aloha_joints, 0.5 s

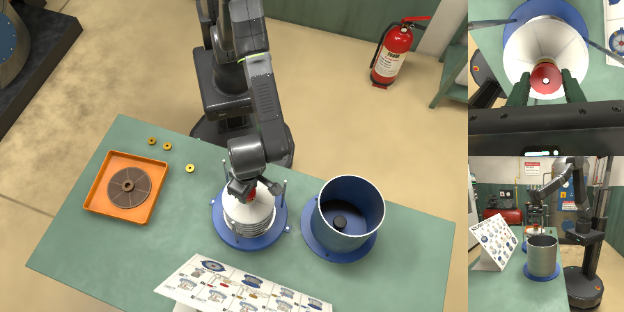R joints -1 33 88 0 59 136, 540 -55 205, 0 0 -100, 71 -70 0, 45. Torso joints 466. Base. Camera 917 -111 1170, -45 4 -89, 20 98 -6
[-0.021, 0.576, 1.527, -0.002, 1.034, 2.373, 0.41, 0.466, 0.000, 0.000, 0.000]

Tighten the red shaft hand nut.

[-0.022, 0.576, 1.527, -0.004, 1.038, 2.909, 0.52, 0.466, 0.000, 0.000, 0.000]
